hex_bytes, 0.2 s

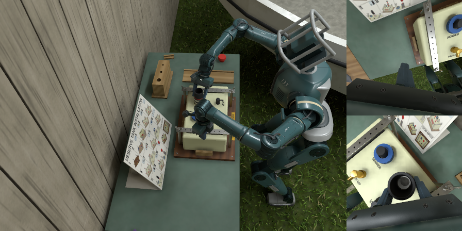R 37 1397 1256, -22 91 -34, -85 0 53, 51. L 43 1302 916, 1 100 0, 61 0 79, 0. Base. Camera 1593, -6 78 63, 100 8 0

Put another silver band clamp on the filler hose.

7E0802849800800800943800800800800800800FFC800800800
